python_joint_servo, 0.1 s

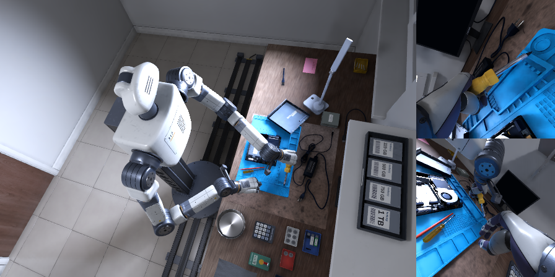R joints 2 23 -44 108 -1 -45 25, 445 -27 846, 22 13 -97, 85 47 25, 7, tips 15 36 125, 24 57 126, 6 57 125, -10 40 66, -21 39 59. L joints 24 13 -41 74 -13 -66 34, 590 174 794, 0 37 -93, -100 5 2, 0, tips 8 -55 114, 19 -33 95, 6 -38 67, -9 -34 61, -22 -36 56. Torso joints 826. Base. Camera 551 -374 2179, -28 37 -89, 94 30 -18
right.servo_j([0.043, 0.396, -0.765, 1.886, -0.023, -0.786, 0.441])
right.gripper.move(0.007)
right.move_thumb(0.015, 0.036, 0.125)
right.move_index(0.024, 0.057, 0.126)
right.move_middle(0.006, 0.057, 0.125)
right.move_ring(-0.010, 0.040, 0.066)
right.move_little(-0.021, 0.039, 0.059)
left.servo_j([0.414, 0.231, -0.718, 1.299, -0.221, -1.148, 0.586])
left.gripper.move(0.000)
left.move_thumb(0.008, -0.055, 0.114)
left.move_index(0.019, -0.033, 0.095)
left.move_middle(0.006, -0.038, 0.067)
left.move_ring(-0.009, -0.034, 0.061)
left.move_little(-0.022, -0.036, 0.056)
torso.move(0.826)
base.move(0.000, 0.000, 0.000)

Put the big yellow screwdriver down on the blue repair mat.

right.gripper.move(0.006)
right.move_middle(0.006, 0.058, 0.125)
right.move_little(-0.021, 0.039, 0.060)
left.servo_j([0.412, 0.230, -0.718, 1.291, -0.223, -1.139, 0.590])
left.move_thumb(0.012, -0.076, 0.101)
left.move_index(0.019, -0.031, 0.093)
left.move_middle(0.008, -0.039, 0.058)
left.move_ring(-0.009, -0.038, 0.056)
left.move_little(-0.021, -0.040, 0.051)
